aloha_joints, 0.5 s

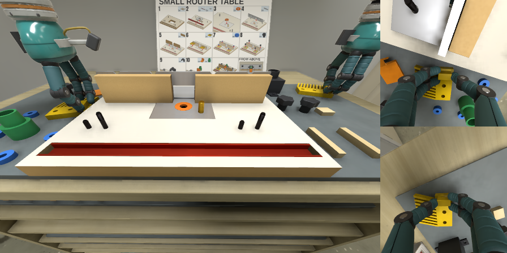R joints 81 75 -65 77 -89 81 42, 555 -414 41, 0 0 -100, -93 36 0, 18, tips 0 -19 145, 12 16 146, -12 17 147. L joints 77 71 -59 110 -97 87 -109, 462 255 40, -1 1 -100, -96 -26 1, 18, tips 0 21 145, 12 -14 146, -12 -14 146. Torso joints 430. Base. Head 0 38. Camera 189 0 178, 79 0 -62, 0 -100 0
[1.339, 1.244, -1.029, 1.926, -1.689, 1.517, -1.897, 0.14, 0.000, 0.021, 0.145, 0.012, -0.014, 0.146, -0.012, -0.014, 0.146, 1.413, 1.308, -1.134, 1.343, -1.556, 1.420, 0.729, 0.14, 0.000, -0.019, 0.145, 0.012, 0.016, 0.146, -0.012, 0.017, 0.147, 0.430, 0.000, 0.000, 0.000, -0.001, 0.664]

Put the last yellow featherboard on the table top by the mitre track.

[1.384, 1.268, -0.998, 1.944, -1.631, 1.569, -1.891, 0.02, 0.000, 0.002, 0.137, 0.012, 0.000, 0.140, -0.012, 0.000, 0.140, 1.445, 1.342, -1.117, 1.404, -1.542, 1.468, 0.764, 0.02, 0.000, 0.000, 0.137, 0.012, 0.002, 0.141, -0.012, 0.000, 0.140, 0.431, 0.000, 0.000, 0.000, -0.001, 0.664]
